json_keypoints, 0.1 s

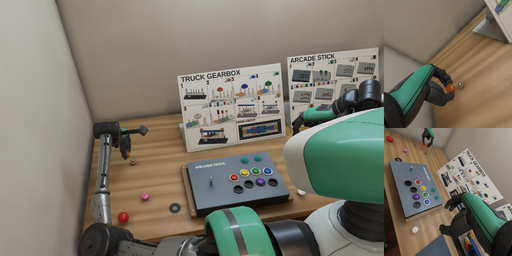R 420 -146 205, 0 0 -100, 80 61 0, 45, tips 15 17 124, 24 76 126, 6 77 125, -10 40 66, -21 39 60. L 618 424 75, 0 1 -100, -100 9 0, 17, tips 15 -31 124, 24 -63 125, 7 -62 125, -10 -41 58, -21 -40 53. Base. Camera -159 308 789, 77 -13 -63, -18 -98 -2
{"right": {"points": [420.6, -146.4, 325.3, 394.7, -165.9, 205.3, 446.2, -126.6, 205.2], "thumb": [14.9, 17.0, 124.4], "index": [23.8, 76.3, 125.6], "middle": [5.9, 77.4, 125.0], "ring": [-9.7, 40.1, 66.0], "little": [-21.0, 38.7, 59.9]}, "left": {"points": [618.0, 422.6, 195.3, 599.8, 426.0, 75.3, 636.5, 422.7, 75.3], "thumb": [15.2, -30.5, 124.2], "index": [23.8, -62.6, 125.0], "middle": [6.7, -62.2, 125.3], "ring": [-9.5, -40.6, 57.9], "little": [-21.2, -39.7, 52.9]}, "base": [0.0, 0.0, 0.000]}

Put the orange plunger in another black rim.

{"right": {"points": [420.9, -146.6, 325.1, 394.8, -166.2, 205.1, 446.6, -126.7, 205.1], "thumb": [15.2, 16.5, 124.7], "index": [23.8, 76.4, 125.7], "ring": [-9.8, 40.3, 65.5], "little": [-20.7, 38.6, 60.0]}, "left": {"points": [589.5, 375.9, 208.9, 577.8, 378.4, 89.0, 599.6, 375.0, 88.8], "thumb": [16.1, -42.9, 120.5], "index": [22.7, -57.1, 123.6], "middle": [6.3, -56.7, 122.8], "ring": [-10.5, -41.4, 56.2], "little": [-21.2, -40.7, 51.1]}}
